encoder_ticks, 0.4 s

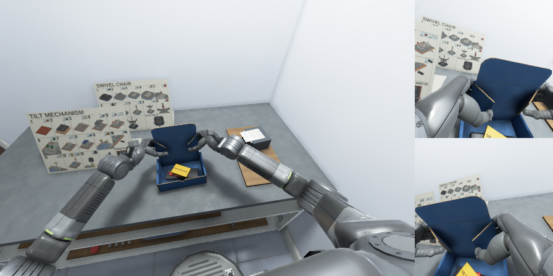R joints 32 32 -45 95 34 -34 74, 556 -63 912, 19 77 -61, 98 -20 5, 34, tips 15 22 124, 21 71 126, 4 71 125, -13 72 121, -27 74 109. L joints 31 29 -40 92 42 -35 62, 559 59 912, 15 -78 -61, -99 -15 -5, 35, tips 15 -21 124, 21 -71 125, 4 -71 125, -12 -72 121, -28 -74 109. Torso joints 348. Base. Head -14 45. Camera 76 -20 1442, 68 -17 -71, -24 -97 0
2415,2414,1537,3128,2432,1660,2894,34,15,22,124,21,71,126,4,71,125,-13,72,121,-27,74,109,2401,2381,1589,3098,2527,1647,2750,35,15,-21,124,21,-71,125,4,-71,125,-12,-72,121,-28,-74,109,348,0,0,2048,1889,2559

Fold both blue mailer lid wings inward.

2419,2411,1535,3121,2434,1661,2892,27,15,21,124,21,65,125,4,60,125,-13,73,121,-27,63,109,2407,2377,1588,3089,2531,1648,2746,14,17,-40,120,21,-62,123,4,-67,124,-12,-70,121,-27,-72,109,348,0,0,2048,1889,2559
